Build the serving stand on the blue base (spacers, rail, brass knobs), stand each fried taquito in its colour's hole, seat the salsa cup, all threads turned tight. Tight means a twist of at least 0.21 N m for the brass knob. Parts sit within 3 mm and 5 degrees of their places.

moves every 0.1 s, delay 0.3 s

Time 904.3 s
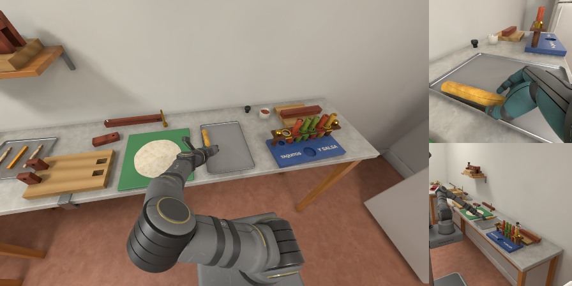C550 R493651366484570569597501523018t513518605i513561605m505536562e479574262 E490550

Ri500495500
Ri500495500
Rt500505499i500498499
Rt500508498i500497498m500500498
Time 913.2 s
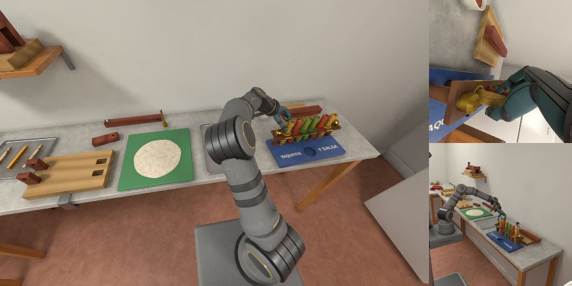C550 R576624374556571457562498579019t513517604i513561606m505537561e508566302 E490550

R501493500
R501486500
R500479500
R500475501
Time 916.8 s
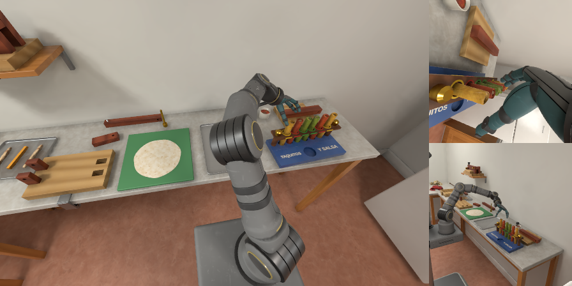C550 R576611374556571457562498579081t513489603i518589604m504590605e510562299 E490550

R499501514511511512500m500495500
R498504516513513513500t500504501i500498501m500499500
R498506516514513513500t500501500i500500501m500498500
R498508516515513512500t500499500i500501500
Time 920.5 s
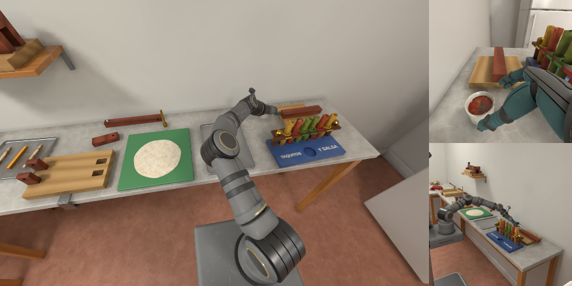C550 R566640417513573567598499482074t513496605i518582606m504583605e503592317 E490550

R502511509
R502506506
R501502503
hold
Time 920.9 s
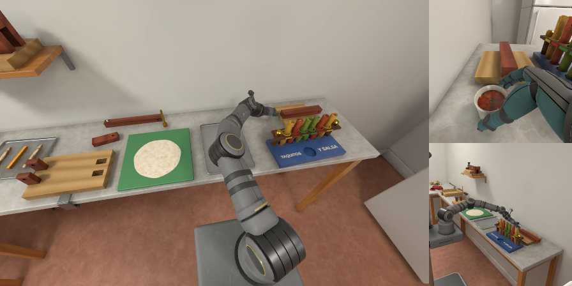C550 R567647423513573567598499482074t513496605i518582606m504583605e509599322 E490550

hold
R500500500t500502500i500499500m500497500
Rt500505500i500497500m500495500
Rm500495500
Rt500504500i500497500m500495500
Rt500504500i500497500m500495500
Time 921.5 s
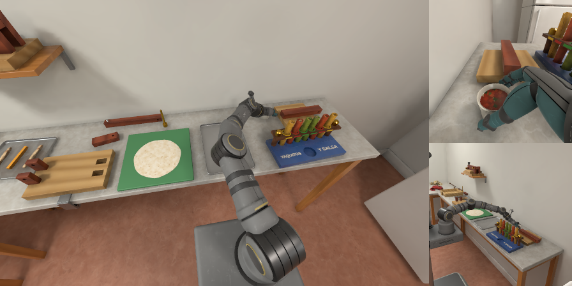C550 R568648424513573567598499482073t513496605i518582606m504582605e510601323 E490550

Rt500504500m500495500
Rt500504500i500497500m500495500
Rt500504500i500497500m500495500
Rt500504500m500495500
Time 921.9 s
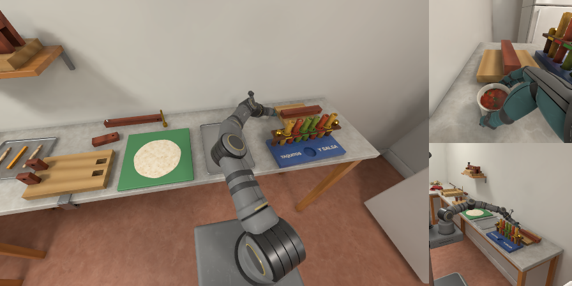C550 R568648424513573567598499482062t513502605i518578606m504576605e510601323 E490550

Rt500504500i500497500m500495500
Rt500499500m499500500
Ri500497500m500501500
Ri500497500
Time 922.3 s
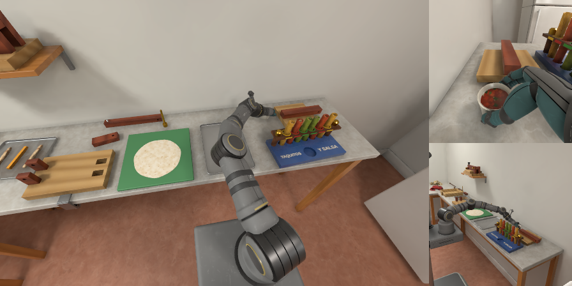C550 R568648424513573567598499482053t513506605i517573606m504570605e510601323 E490550

hold
Ri500497500
Ri500501500
Rt500506500i500498500m500498500
Rt500512499i500495499m500496499
Rt501514499i500492499m500495499
hold
Rt501514499i500490499m500493499
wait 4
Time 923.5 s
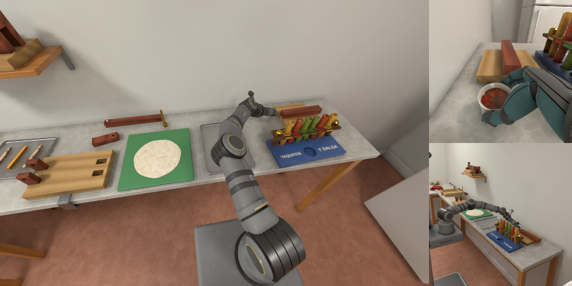C550 R568648424513573567598499482050t513507604i518570605m504570605e510601323 E490550

R500499499
hold
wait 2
R501490499
R503479497500499500500
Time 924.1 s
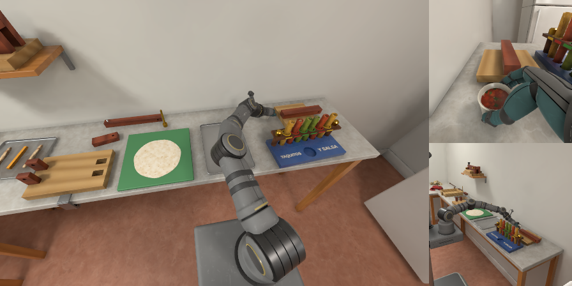C550 R568648424513573567598499482050t513507604i518570605m504569605e510601323 E490550

R507465489500496500500
R513455480500493500500
R518450472500491501500
R521449467500489501500
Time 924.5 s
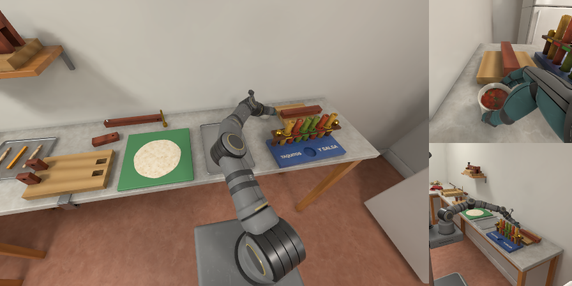C550 R568645423513573567598499482050t513507604i518570605m503569605e510599322 E490550

R524453463500488500500
R526456459500486500500
R527459457500486500500
R527459456500485500500
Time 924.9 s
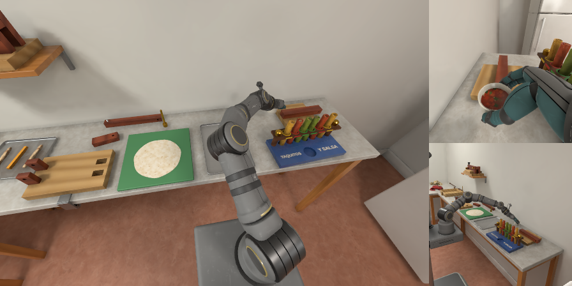C550 R573629415505573568600500493050t513507604i518570605m503569605e509581315 E490550

R528460456500485500500
R529461456500485500500
R530468455500484501500
R530476453499484501500
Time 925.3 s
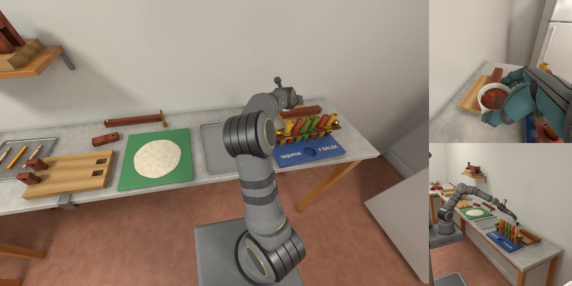C550 R582613400493573568599500510050t513507604i518569605m503569605e519559300 E490550

R530485451500483500500
R529493452500483499500
R528506456501484499500
R526521461500485500500
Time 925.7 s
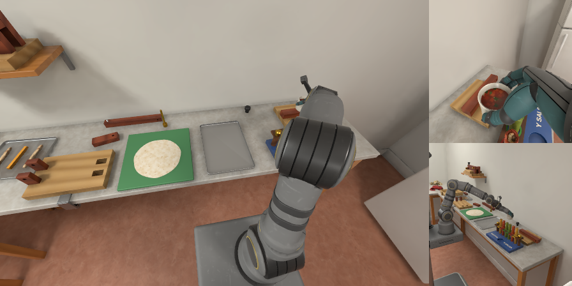C550 R592602384480573565596500529050t513507604i518569605m503569605e536548280 E490550

R521538470500488500500
R515552480500492499500
R509560488500495499500
R506562491500497500500
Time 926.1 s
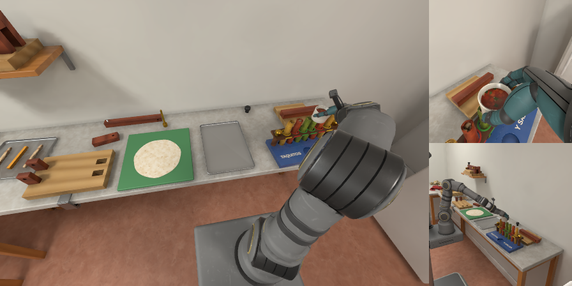C550 R602603367468573560588500547050t513507604i518569605m503569605e541547273 E490550

R505554493500498500500
R504541494500498500500
R502525497
hold
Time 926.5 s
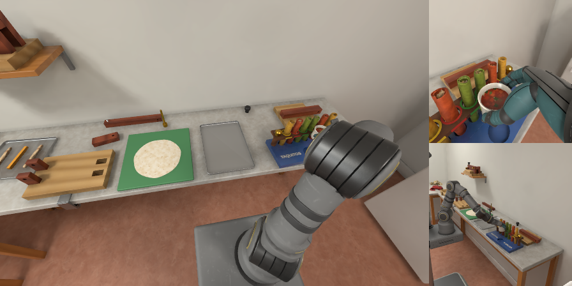C550 R606623361463573557584500554050t513507604i518569605m503569605e547549281 E490550

R500503500
hold
hold
hold
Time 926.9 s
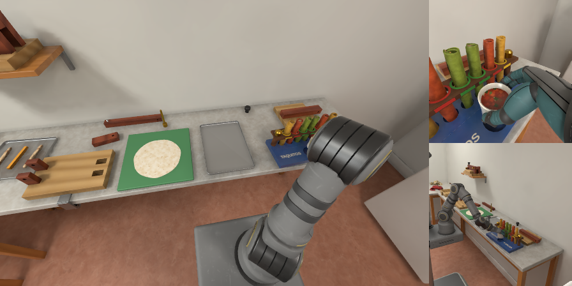C550 R607635359462573557583500556050t513507604i518569605m503569605e552553287 E490550

hold
hold
R499500502
hold
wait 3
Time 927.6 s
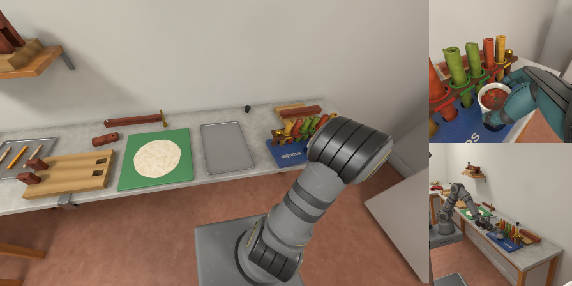C550 R607635359462573557583500556050t513507604i518569605m503569605e552553287 E490550

R500502500500500499500
R500505501
R500510501499500499500
R500514502499500499500
R500516501499500498500
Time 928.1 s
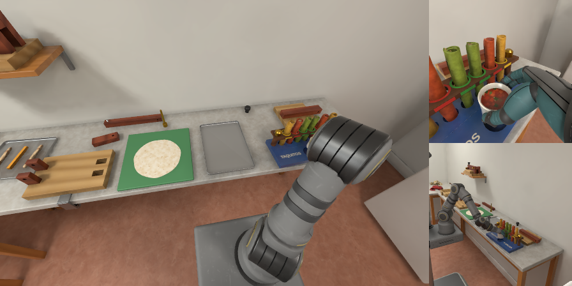C550 R607636360462573557583499556050t513507604i518569605m503569605e552553287 E490550

R500516501
R500514500e502506511
R500513500
R500510500
